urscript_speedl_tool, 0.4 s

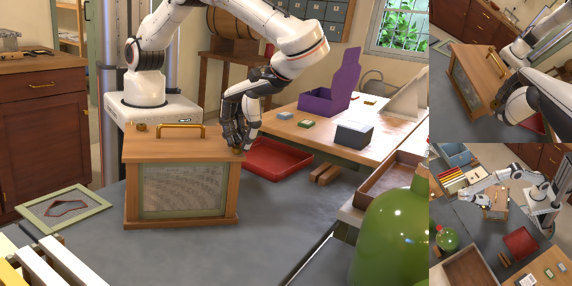R 87 330 823, 2 100 2, -62 0 78, 19, tips 18 46 176, 30 87 177, 6 86 177, -18 84 172, -39 87 155. Base. Camera 1282, 3 38 92, 100 -8 0

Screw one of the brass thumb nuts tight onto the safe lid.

speedl(in_tool([0.000, 0.000, -0.001, 0.00, 0.01, -0.01]), a=5)
rq_move(175)
set_thumb([0.001, -0.036, 0.002])
set_index([0.000, 0.025, 0.003])
set_middle([0.000, 0.025, 0.002])
set_ring([0.000, 0.032, 0.000])
set_little([-0.001, 0.034, 0.000])
set_base([0.000, 0.000, 0.000])
